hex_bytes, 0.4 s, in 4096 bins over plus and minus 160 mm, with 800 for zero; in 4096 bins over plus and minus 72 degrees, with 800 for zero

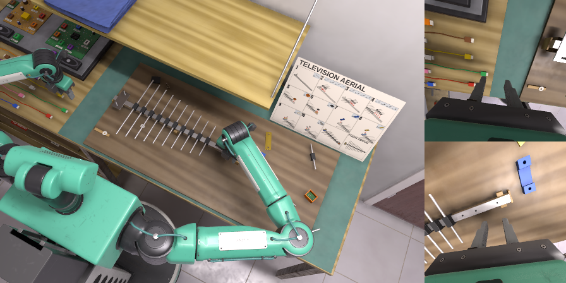R 118 1250 476, 0 100 0, 80 0 -60, 32. L -525 1221 721, 1 100 1, 89 0 -45, 40. Base. Camera 1343, 4 92 40, 100 -4 0

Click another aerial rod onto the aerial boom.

765CD580A7FD8018F4B5A8008047FF800800800A2E800800800
